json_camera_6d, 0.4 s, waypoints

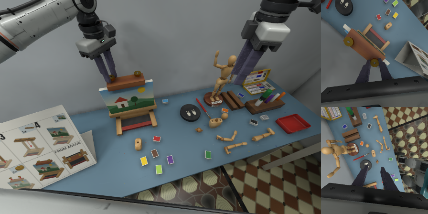R 264 -107 427, 0 63 77, -22 76 -62, 47. L -214 -130 535, 1 63 78, -41 71 -57, 30. Base. Camera 613, 0 -63 -78
{"right": {"position": [0.264, -0.107, 0.427], "rotation": [0.976, 0.166, -0.139, -0.216, 0.756, -0.618], "gripper": 0.047}, "left": {"position": [-0.214, -0.130, 0.535], "rotation": [0.911, 0.317, -0.263, -0.412, 0.709, -0.572], "gripper": 0.030}, "base": [0.000, 0.000, 0.000]}

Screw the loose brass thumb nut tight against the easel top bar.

{"right": {"position": [0.264, -0.107, 0.427], "rotation": [0.976, 0.166, -0.139, -0.216, 0.756, -0.617], "gripper": 0.047}, "left": {"position": [-0.214, -0.129, 0.535], "rotation": [0.914, 0.311, -0.259, -0.405, 0.712, -0.574], "gripper": 0.041}, "base": [0.000, 0.000, 0.000]}
